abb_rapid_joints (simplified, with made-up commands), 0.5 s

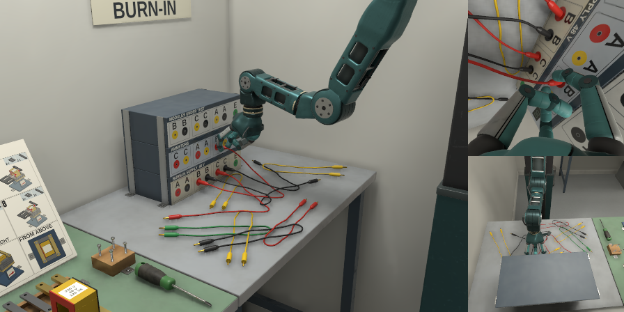R joints 6 20 84 0 -104 -7, 584 -44 969, 64 0 -77, 77 1 64, 30, tips 0 30 106, 18 10 152, -18 10 152. Torso joints 836. Base. Camera -239 1079 1441, 55 -77 -34, -82 -58 -1
MoveAbsJ [6.1,20.2,83.9,-0.1,-104.3,-6.5], v10, fine, tool0;
g_MoveTo 30.5;
Set_thumb [0.0,29.6,105.9];
Set_index [17.8,10.3,151.8];
Set_middle [-17.8,10.3,151.8];
Set_torso [835.6];
Set_base [0.0,0.0,0.0];

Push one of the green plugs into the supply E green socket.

MoveAbsJ [3.7,15.0,97.0,0.0,-109.8,-6.5], v150, fine, tool0;
g_MoveTo 29.5;
Set_thumb [0.0,29.5,106.1];
Set_index [17.5,10.1,152.9];
Set_middle [-16.7,10.2,152.8];
Set_base [0.2,0.0,0.0];
